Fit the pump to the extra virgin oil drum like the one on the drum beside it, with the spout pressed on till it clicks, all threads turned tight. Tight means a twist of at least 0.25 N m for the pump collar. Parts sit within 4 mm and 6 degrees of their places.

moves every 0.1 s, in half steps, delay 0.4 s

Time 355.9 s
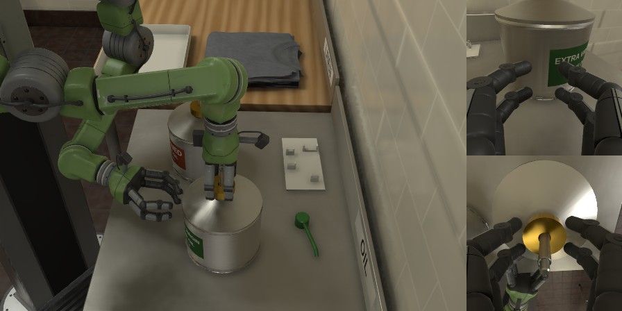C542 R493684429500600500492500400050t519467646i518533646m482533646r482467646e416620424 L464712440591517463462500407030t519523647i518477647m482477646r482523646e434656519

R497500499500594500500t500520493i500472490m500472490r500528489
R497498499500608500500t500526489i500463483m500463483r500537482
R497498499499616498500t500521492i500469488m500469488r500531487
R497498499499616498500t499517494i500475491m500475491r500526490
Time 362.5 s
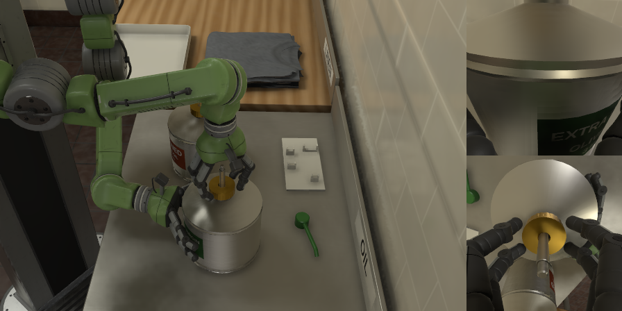C542 R493685429500600500413500451050t518467646i518533647m482533647r482467646e415625424 L489712430597507475475500403126t519601627i518398628m482398629r482602629e422660505

R496498499500428500500
R497498499500460500500
R497498499500486500500
hold
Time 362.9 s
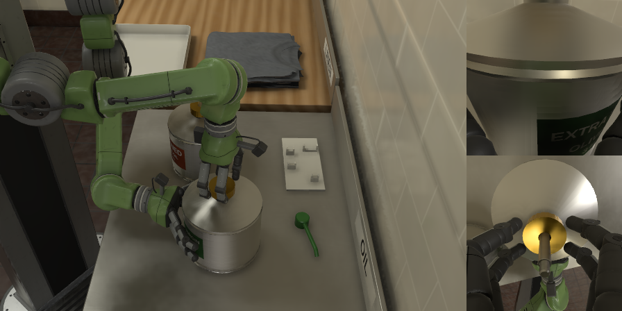C542 R493685429500600500476500403050t518467646i518533647m482533647r482467646e415622424 L489712430597507475475500403126t519601627i518398628m482398629r482602629e422660505

hold
hold
hold
hold
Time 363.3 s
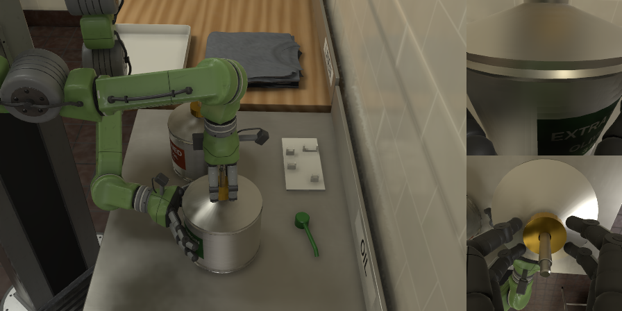C542 R493684429500600500510500400050t518467646i518533647m482533647r482467646e416621424 L489712430597507475475500403126t519601627i518398628m482398629r482602629e422660505

L497498499
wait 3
R498502501t500505501i500494500m500494500r500505501
R500504500502500499500t500510501i500489500m500489500r500510501
R499502498502502499500t500511498i500482496m500482496r500517496
R497500499500510500500t500527489i500461482m500461482r500539482
R498500501500538500500t500540476i500446462m500445461r500555461
R498498501499568498500t500541476i500446461m500445461r500555461
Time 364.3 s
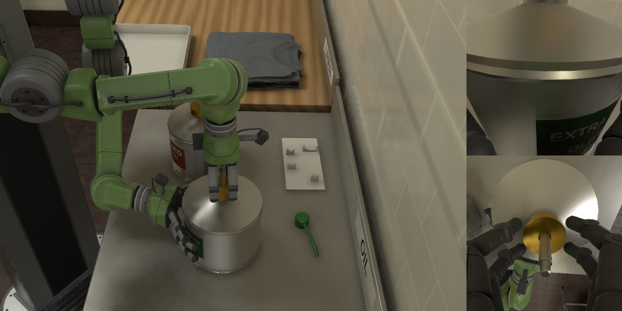C542 R493685429500600500510500400049t518468646i518533647m482533647r482468646e416621424 L489712429597507475475500403126t519601627i518398628m482398629r482602629e422660505

R498498501499592498500t499539477i500446462
R498498501500606500500t498539476i500445460m500445460r500554460
R498498501500614500500t498539477r500554461
R498498501500616500500
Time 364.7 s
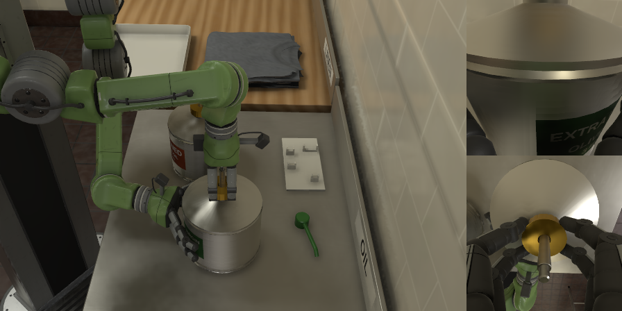C542 R493686429500600500497500400033t519476645i518525645m482525646r482475646e416621424 L489712429597507475475500403126t519601627i518398628m482398629r482602629e422660505

R498498501500616500500
R498498501500616500500e502508499
R498498501500616500500
R498498501500614500500
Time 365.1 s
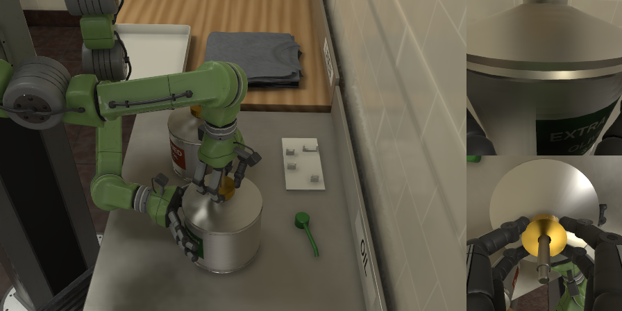C542 R493686429500600500431500428032t520476645i518525645m482525645r482476645e416625424 L489712429597507475475500403126t519601627i518398628m482398629r482602629e422660505

R498498501500614500500
R498500501500616500500
R498500501500616500500
R498500501500616500500
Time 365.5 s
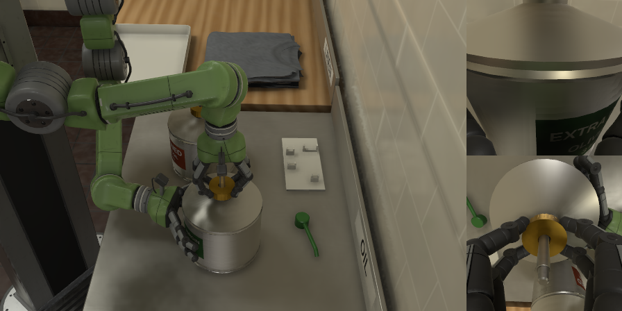C542 R493686429500600500400500504032t520476645i518525645m482525645r482476645e416627424 L489712429597507475475500403126t519601627i518398628m482398629r482602629e422660505

R498500501500614500500
R498500501500616500500
R498500501500616500500
R498500501500612500500
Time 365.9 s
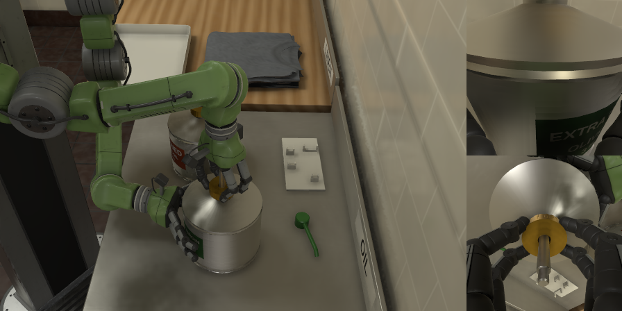C542 R493686428500600500437500578032t520476645i518525645m482525645r482476645e416630424 L488712429597507475475500403126t519601627i518398628m482398629r482602629e422660505

R498500501500596500500
R498500501500576500500
R498500501500544500500
hold
